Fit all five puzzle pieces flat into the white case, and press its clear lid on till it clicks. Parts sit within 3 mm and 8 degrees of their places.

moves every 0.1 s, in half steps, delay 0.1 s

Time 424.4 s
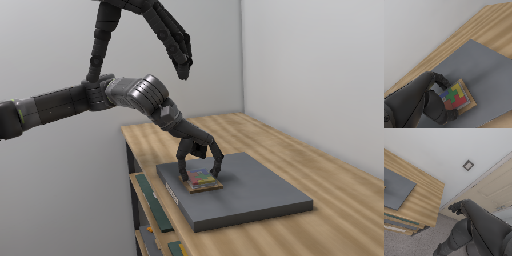C514 R484515393500600500600500505096t515488623i521606624m504606625r487607622l472604602e421512341 L502587491500600500404500471054t515489624i523419625m507419625r490457556l478458551e435545550

Li500499500
Lt500501500i500498500m500499500
Lt500502500i500498500m500498500
L498498499t500506500i500495500m500495500r500501501l500501501
Lt500504500i500495500m500494500r500501502
L498496499i500496500r500502506l501502505e497490501
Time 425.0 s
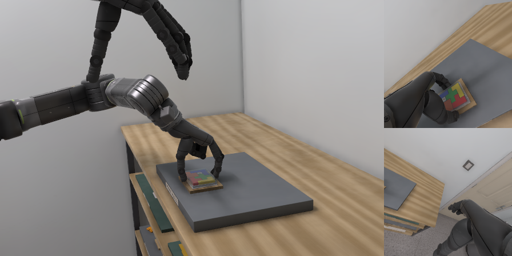C514 R484515393500600500600500505096t515488623i521606624m504606625r487607622l472604602e421512341 L501587491500600500404500471062t515493625i524415626m507415626r490457556l478459551e434545550

L497488501t500504500i500494500m500494500r500501504l501501504e498488499
L497474501i500496500m500496500
L496458505m499498500r500502503l500500502
L495442509r500502503
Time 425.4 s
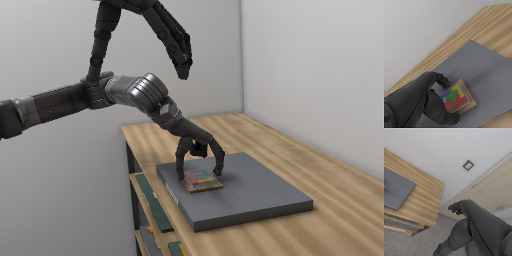C514 R484515393500600500600500505096t515488623i521606624m504606625r487607622l472604602e421512340 L501586491500600500404500471074t515497625i524408626m507408626r490459561l478460555e434543550

L490430522r500501503l500500502
L482426536
L476426547r500499502l501500502
L475432548
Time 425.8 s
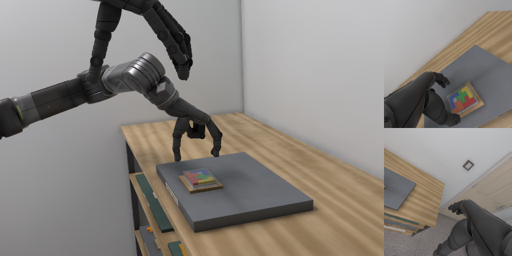C514 R484515393500600500600500505096t515488623i521606624m504606625r487607622l472604602e421512340 L500574494500600500404500471076t515499625i524408626m506408626r490461564l478460558e432539552

L480446542e471478525
L484464530l500500501
L492480516
hold
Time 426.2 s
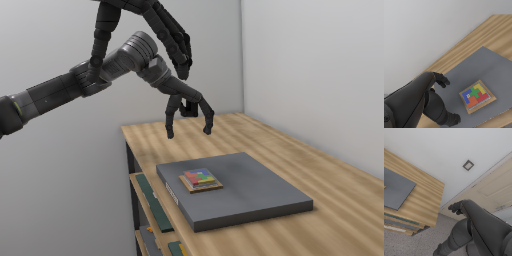C514 R484515393500600500600500505096t515488623i521606624m504606625r487607622l472604602e421512341 L496563502500600500404500471076t515499625i524408626m506408626r490460566l479461559e426535557

L497496501
hold
hold
hold
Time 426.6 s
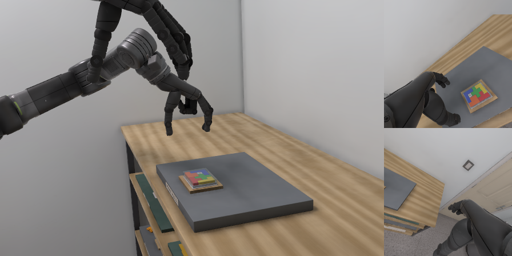C514 R484515393500600500600500505096t515488623i521606624m504606625r487607622l472604602e421512341 L496562503500600500404500471076t515499625i524408626m506408626r490460566l478461560e426534557

hold
hold
hold
hold
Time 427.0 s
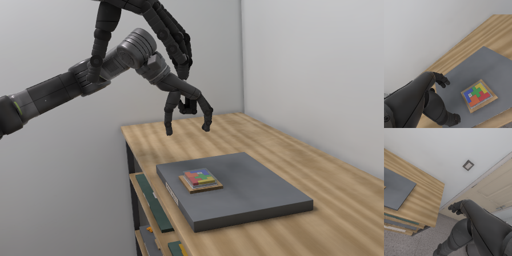C514 R484515393500600500600500505096t515488623i521606624m504606625r487607622l472604602e421512341 L496562503500600500404500471076t515499625i524408626m506408626r490460566l478461560e426534557

hold
